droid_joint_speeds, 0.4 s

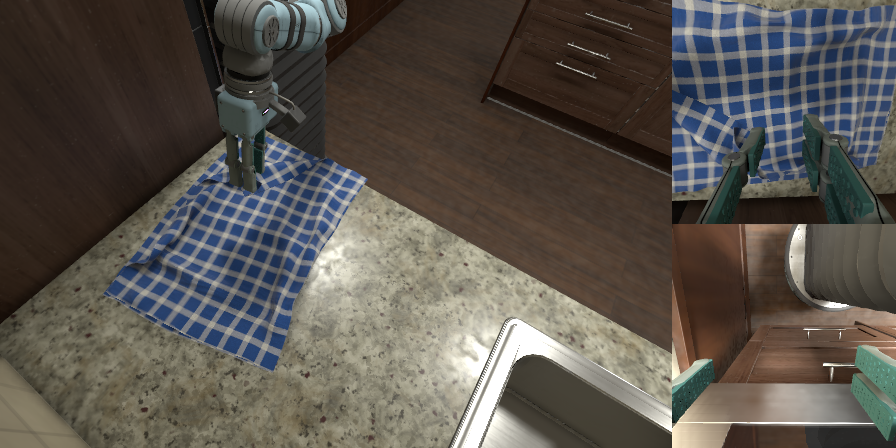R joints -16 13 125 13 -109 8, 223 -252 876, 0 0 -100, 0 100 0, 120. L joints 42 35 75 31 -107 -88, 484 435 1046, 21 1 -98, 96 19 21, 36. Torso joints 470. Camera 747 768 1527, -46 -28 -85, -57 82 3

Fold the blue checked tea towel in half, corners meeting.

[0.00, 0.00, 0.00, 0.00, 0.00, 0.00, 0.00, -0.36, 0.00, 0.44, 0.11, -0.01, -0.42, 0.70, 0.000]
